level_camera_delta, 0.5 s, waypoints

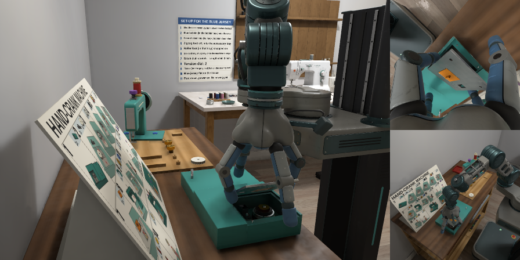R 121 252 507, 1 100 -1, -96 0 -27, 90, tips 0 -55 157, 98 0 156, 0 54 157, -98 0 155. Base. Camera 324, 0 26 97, 100 0 0

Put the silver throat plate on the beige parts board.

R496462512516490505485t500507499i500500500m500489498r500500500
